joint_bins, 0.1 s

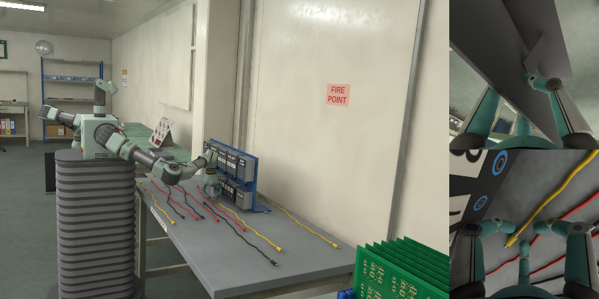R joints 58 36 -50 80 96 -117 -118, 593 -283 9, 14 1 -99, -98 -16 -14, 33, tips 0 -25 133, 21 13 133, -21 12 132. L joints 78 147 -106 112 -122 68 -136, -64 678 52, -2 25 -97, 3 -97 -25, 0, tips 0 7 146, 5 -6 146, -4 -6 145. Torso joints 373. Base. Camera -179 -2113 650, 40 90 -18, 91 -40 6

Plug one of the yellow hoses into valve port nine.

127 127 128 125 126 130 126 62 128 128 128 128 128 128 128 128 128 128 128 128 128 128 128 129 103 128 128 128 128 128 128 128 128 128 128 128 128 128
